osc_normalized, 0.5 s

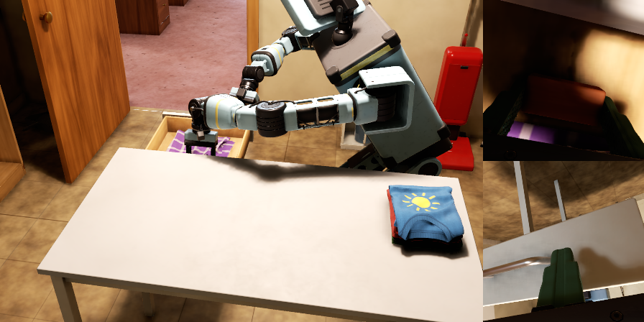R 503 -173 759, 41 71 -58, -86 51 1, 0. L 646 108 736, 7 25 -97, 97 -26 0, 74. Base. Camera 603 1676 1813, -5 -82 -56, -100 7 -1

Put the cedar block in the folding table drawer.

[0.000, 0.000, 0.000, 0.000, 0.000, 0.000, 1.00, 0.000, 0.000, 0.000, 0.000, 0.000, 0.000, -0.71, 0.000, 0.000, 0.000]
